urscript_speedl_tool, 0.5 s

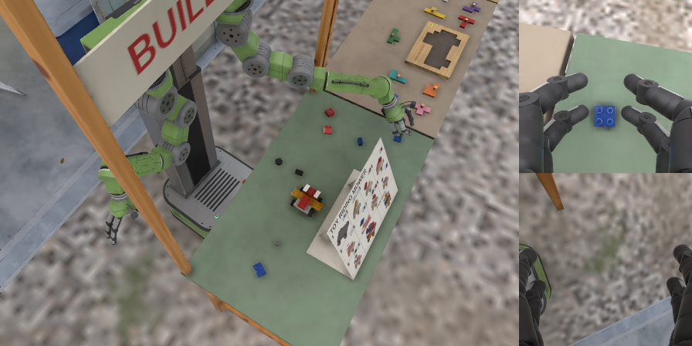R -447 1243 475, -1 94 -35, -73 -25 -63, 126, tips 18 -74 147, 18 74 147, -18 74 147, -18 -74 147. L 610 1306 934, 61 75 -24, -37 0 -93, 34, tips 18 25 147, 18 -25 147, -18 -25 146, -18 25 147. Base. Camera 1387, 0 87 48, 100 0 0

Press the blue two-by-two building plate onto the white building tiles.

speedl(in_tool([0.000, 0.000, 0.000, 0.00, 0.00, 0.00]), a=5) # right
rq_move(0) # right
set_thumb([0.000, 0.000, 0.000]) # right
set_index([0.000, 0.000, 0.000]) # right
set_middle([0.000, 0.000, 0.000]) # right
set_ring([0.000, 0.000, 0.000]) # right
speedl(in_tool([-0.048, 0.001, 0.053, 0.01, 0.00, 0.01]), a=5) # left
rq_move(187) # left
set_thumb([0.000, 0.000, 0.000]) # left
set_index([0.000, 0.000, 0.000]) # left
set_middle([0.000, 0.000, 0.000]) # left
set_ring([0.000, 0.000, 0.000]) # left
set_base([0.000, 0.000, 0.000])
